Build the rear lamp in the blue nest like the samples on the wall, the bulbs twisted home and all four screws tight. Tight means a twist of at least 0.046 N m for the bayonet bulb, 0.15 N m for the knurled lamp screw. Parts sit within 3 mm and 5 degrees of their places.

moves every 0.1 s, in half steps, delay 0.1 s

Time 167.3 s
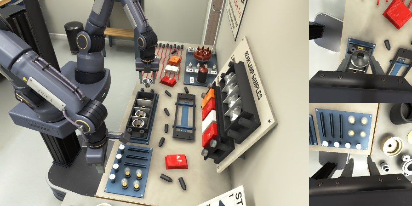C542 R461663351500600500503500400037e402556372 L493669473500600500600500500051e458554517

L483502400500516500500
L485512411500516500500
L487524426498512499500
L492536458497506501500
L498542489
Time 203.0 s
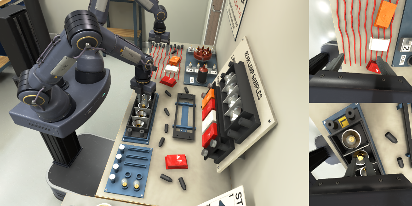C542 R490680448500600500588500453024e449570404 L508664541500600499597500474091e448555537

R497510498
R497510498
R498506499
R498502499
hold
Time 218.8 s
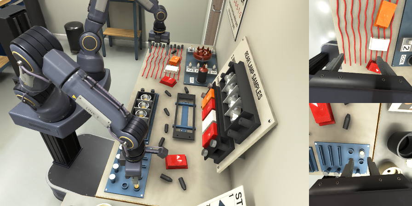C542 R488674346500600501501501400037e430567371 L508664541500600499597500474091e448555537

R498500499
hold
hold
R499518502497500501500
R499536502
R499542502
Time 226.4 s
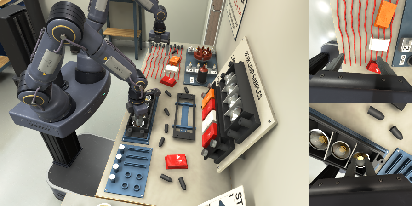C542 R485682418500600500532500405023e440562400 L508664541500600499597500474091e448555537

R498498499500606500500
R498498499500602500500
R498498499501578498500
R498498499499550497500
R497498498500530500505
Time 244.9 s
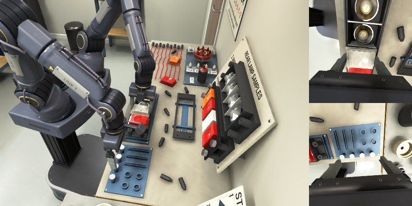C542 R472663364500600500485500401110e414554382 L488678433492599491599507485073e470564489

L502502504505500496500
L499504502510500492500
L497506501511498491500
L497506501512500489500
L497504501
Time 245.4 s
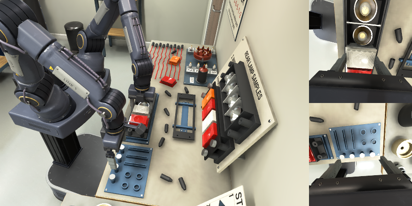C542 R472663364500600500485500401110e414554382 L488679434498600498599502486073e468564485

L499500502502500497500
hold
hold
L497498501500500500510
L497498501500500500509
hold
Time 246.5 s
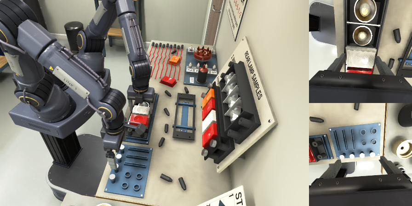C542 R472663364500600500485500401110e414554382 L488678433500600500599500486083e466563483

L523454556500508500500
L533472577500510500500
L538488588500510500500
L539496593500510500500
L541498594500512500500
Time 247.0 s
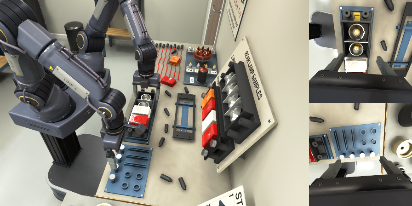C542 R472663364500600500485500401110e414554382 L495669449500600500598500479092e464558499

L539500593500512500500
L539500593500512500500
L539500593500512500500
L539500593501510498500
L538500590501510498500
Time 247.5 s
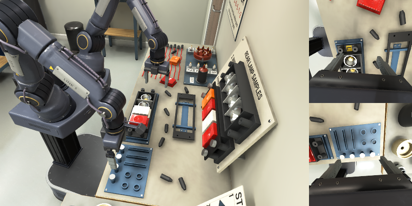C542 R472663364500600500485500401110e414554382 L506669474500600499595500468092e464557515

L540500591500510500500
L540508591502512501500
L538518590503512499500
L533530577501512498500
L525540560500514500500
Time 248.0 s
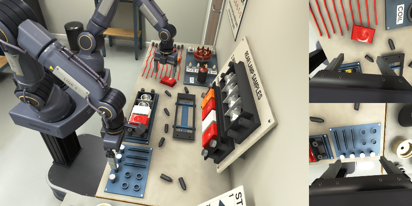C542 R472663364500600500485500401110e414554382 L517671499500600500591500458092e465560525

L515546539500512500500
L507544519501510498500
L502528508
L499510502
hold
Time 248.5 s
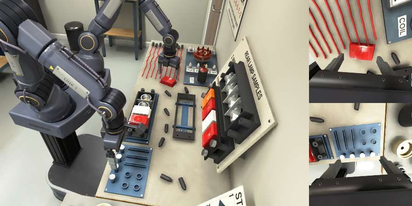C542 R472663364500600500485500401110e414554382 L522682509500600500586500449092e472566528

hold
hold
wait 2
L497498498
hold
hold
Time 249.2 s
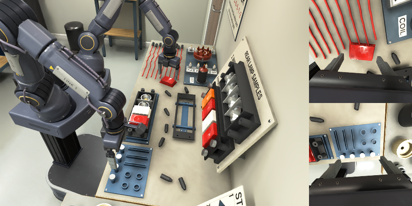C542 R472663364500600500485500401110e414554382 L522682509500600500586500449092e472566527

hold
L505516503498502499500
L510536507
L507542504
L502538501
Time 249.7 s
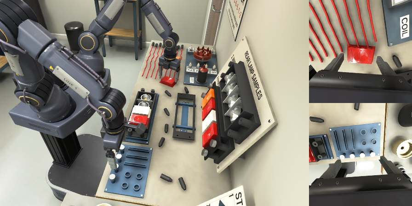C542 R472663364500600500485500401110e414554382 L523687509500600500586500449092e475568528

L497522501
L497506501500500500500
hold
L500498500500500500460
L500498500500500500460
L497498501500500500460
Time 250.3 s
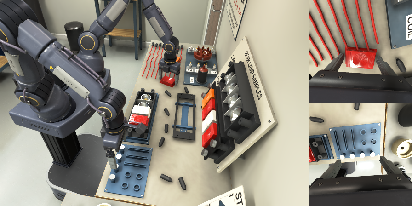C542 R472663364500600500485500401110e414554382 L523691509500600500586500449092e478571527

hold
hold
hold
L500498500500500500460
L500498500500500500490
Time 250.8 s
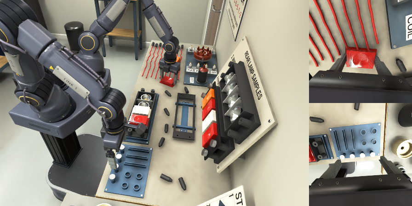C542 R472663364500600500485500401110e414554382 L523691509500600500586500449073e478571527

L498496499500500500490
L497476501500500500490
L497450501e473474497
L494432494
L488426482
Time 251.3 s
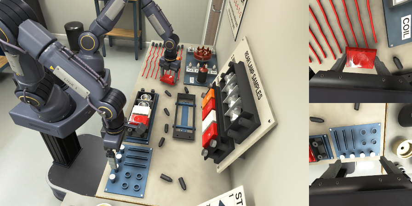C542 R472663364500600500485500401110e414554382 L523686509500600500586500449073e475568527

L478432461500494500500
L466446439500486500500
L457464423500482500500
L451478415500484500500
L449488411500484500500
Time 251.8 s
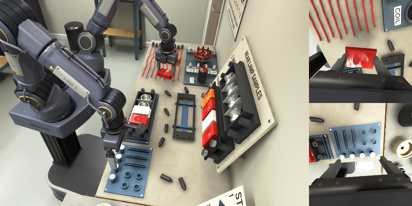C542 R472663364500600500485500401110e414554382 L516670497500600500590500456073e464559524

L451494412499484502500
L452498413499486502500
L451500412500486500500
L451500412500484500500
L449498411500482500500
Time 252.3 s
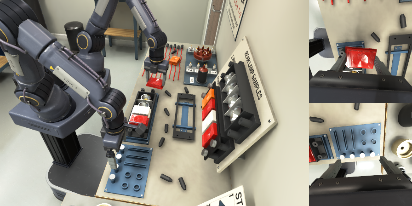C542 R472663364500600500485500401110e414554382 L502669470500600500596500471073e463556510

L451500412497484501500
L455504420497486501500
L467516445500488500500
L479524467
L489518483
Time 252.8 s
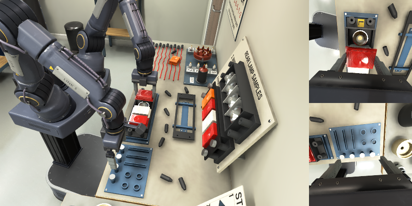C542 R472663364500600500485500401110e414554382 L491671450500600500599500484073e463557499

hold
L499498502498498499500
hold
hold
hold
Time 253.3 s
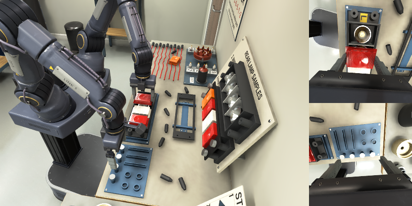C542 R472663364500600500485500401110e414554382 L490673448500600500599500485073e464558496

hold
hold
L501500503
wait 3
L497500501503500502500
L496504502510500507500
L497508501514500507500
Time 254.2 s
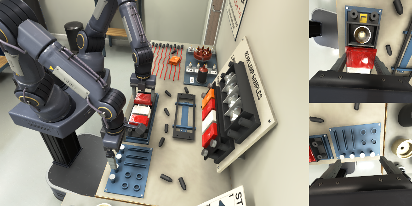C542 R472663364500600500485500401110e414554382 L490674448499600502599501485073e465559495

L497510501517500507500
L498510503511500505500
L498510503
L499510502500500500500
L499510502
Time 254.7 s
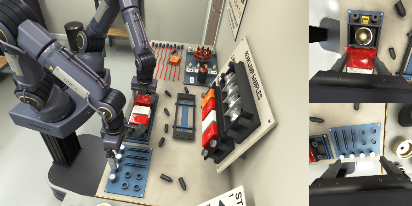C542 R472663364500600500485500401110e414554382 L490677448494599511599507486073e468562489

L501506498
L502502497
L502502497497500498500
L500504500491500496500
L498506503486500493500
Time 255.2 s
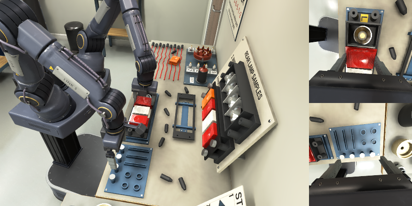C542 R472663364500600500485500401110e414554382 L490678447495599511599507486073e468562488

L498506503486500493500
L498504503489500495500
hold
hold
hold
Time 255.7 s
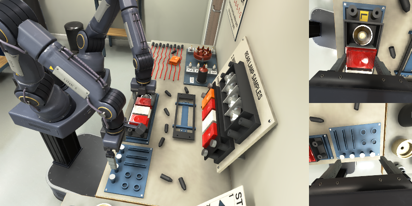C542 R472663364500600500485500401110e414554382 L490680448500600500599501485073e467561492

L499500502500500500510
L499500502500500500509
hold
hold
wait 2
L499484502
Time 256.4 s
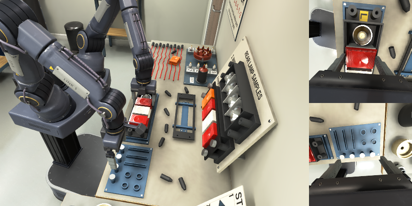C542 R472663364500600500485500401110e414554382 L490680448499600501599501485082e467561492

L499458504
L506446523498494499510
L518454555498484499500
L531470583500476500500
L537486599502472501500
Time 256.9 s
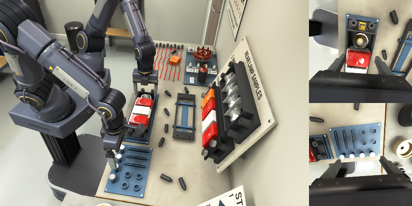C542 R472663364500600500485500401110e414554382 L493670456500600500600500493086e463557501

L537496604500472500500
L537498604500472500500
L537500604500472500500
L538500605500470500500
L538500605502470501500
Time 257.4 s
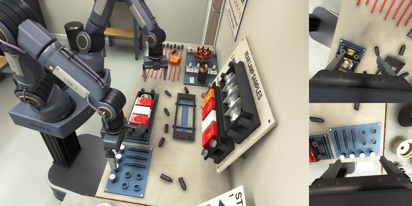C542 R472663364500600500485500401110e414554382 L505669487499600499597501524092e459555518

L536498601503472499500
L538498602501472498500
L538500602500472500500
L538500605500470500500
L538498605501470498500
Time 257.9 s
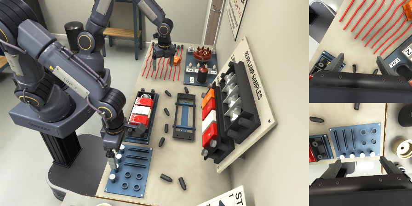C542 R472663364500600500485500401110e414554382 L515669513499600500588501547092e459556525

L538498602501470498500
L536500601500472500500
L537500604500472500500e530524513
L538500605503472499500
L538504602503472499500
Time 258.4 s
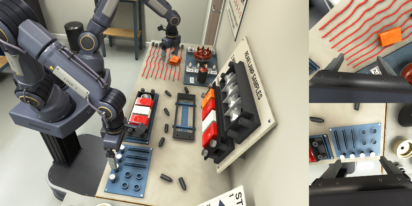C542 R472663364500600500485500401110e414554382 L526669541499600499572501569092e465561530

L538512602501472498500
L533524591501472498500
L525540574500468500500
L518548553500470500500
L508546527501476498500
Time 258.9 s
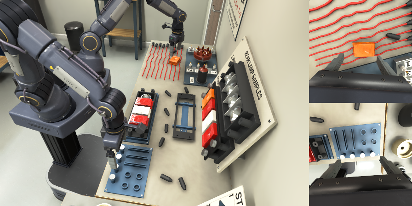C542 R472663364500600500485500401110e414554382 L535676566499600500549501587092e476573537

L502532508501484498500
L500512500501492498500
hold
hold
hold
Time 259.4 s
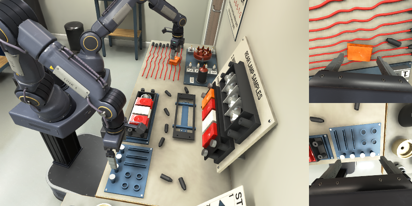C542 R472663364500600500485500401110e414554382 L536682568500600500540500592092e480578538

hold
hold
L497498498
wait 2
L498496499
hold
L498500499
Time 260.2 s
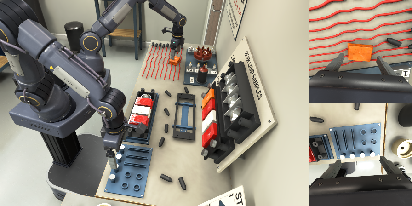C542 R472663364500600500485500401110e414554382 L536682568500600500540500591092e480578538

L497518498
L493534496
L495540497
L497536498
L497520501
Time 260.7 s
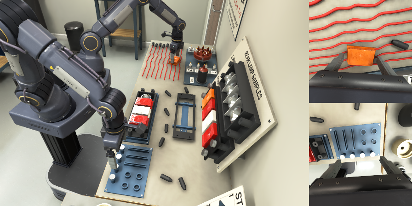C542 R472663364500600500485500401110e414554382 L536689567500600500540500591092e482581539

hold
hold
L498498499500500500460
L498498499500500500460
L498498499500500500460
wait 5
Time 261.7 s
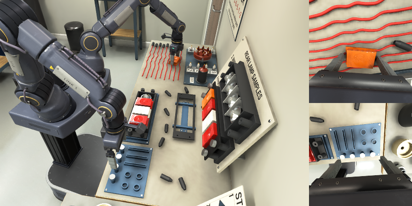C542 R472663364500600500485500401110e414554382 L536691567500600500540500591092e483582539

L497498501500500500460
L497498501500500500460
L498494499500500500490
L498474499500500500490
L497450498501500498490
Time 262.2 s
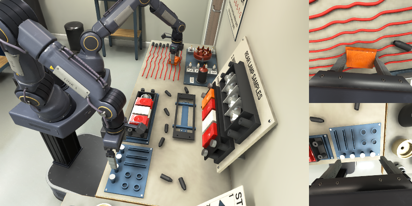C542 R472663364500600500485500401110e414554382 L536689567499600500540500591073e482581539

L494432491
L491424482500502500500
L486434464499512502500
L477450448499524502500
L468464428500532500500
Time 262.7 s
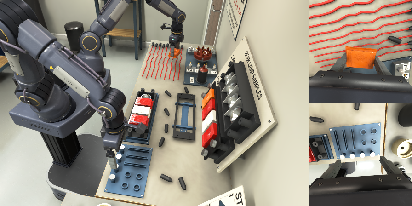C542 R472663364500600500485500401110e414554382 L533673562500600500546500589073e475572536

L463476415500534500500
L461486407500532500500
L461494407500530500500
L459496406500532500500
L458498405499532502500
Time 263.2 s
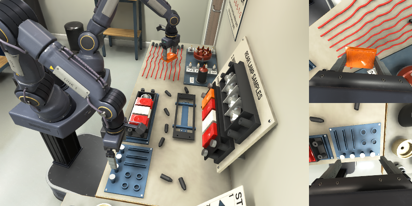C542 R472663364500600500485500401110e414554382 L524669537500600501571499570073e464561530

L459498406497532501500
L458498405498534499500
L458498407500534500500
L459498406499534502500
L459500403499534502500
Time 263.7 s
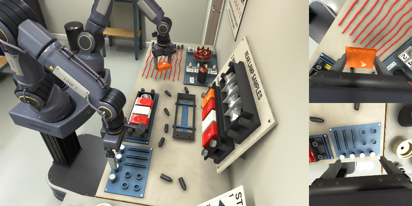C542 R472663364500600500485500401110e414554382 L511669509500600500591500541073e457556525

L458500405500534500500
L458498405500534500500
L458498407500532500500
L458498405500534500500
L461500407497534501500e509498458
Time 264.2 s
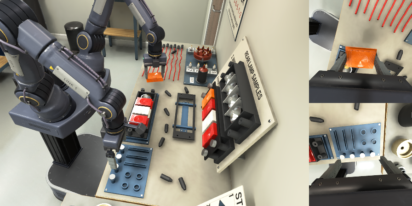C542 R472663364500600500485500401110e414554382 L501669485500600501599500513073e457554519

L462502410497532501500e511500455
L462504412500530500500
L473516439500522500500
L483524467497514501500
L493516488
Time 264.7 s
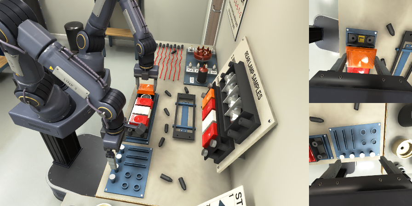C542 R472663364500600500485500401110e414554382 L492672463500600500599500485073e461556506

L497506498500500500500
hold
L499498502
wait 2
L501498503
L499498504
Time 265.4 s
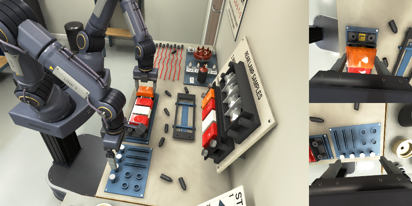C542 R472663364500600500485500401110e414554382 L492673463500600500599500485073e462556505

hold
hold
hold
L499502502504500501500
L497506501509500504500
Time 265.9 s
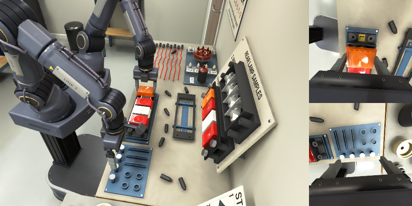C542 R472663364500600500485500401110e414554382 L492673463499600501599501485073e462556505

L497508501513500506500
L496510502517500507500
L499510502
L497510501504500501500
L499510502
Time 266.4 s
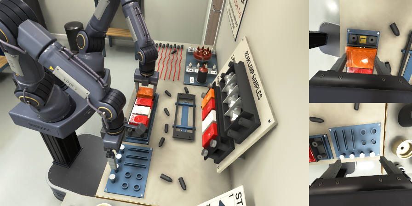C542 R472663364500600500485500401110e414554382 L492676463495599512599506486073e465558499

L499510502
L501506498
L502502497
L501502496494500498500
L498504499488500497500
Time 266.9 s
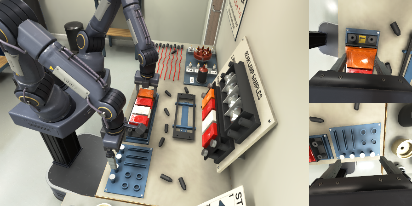C542 R472663364500600500485500401110e414554382 L492678462495599511599506486073e467559497

L498506503486500493500
L498506503486500493500
L498504503489500495500
hold
hold
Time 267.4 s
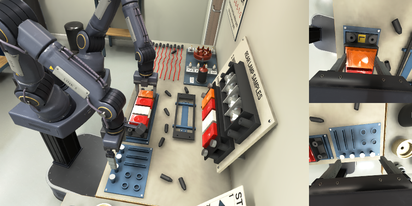C542 R472663364500600500485500401110e414554382 L492680463500600500599500485073e466558502

L499500502500500500510
L499500502500500500509
hold
hold
hold
L499482502
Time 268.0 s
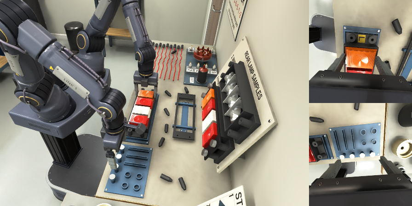C542 R472663364500600500485500401110e414554382 L492680463500600500599500485082e466558502

L500458500500500500528
L521450494
L555454486
L581470479
L592488477
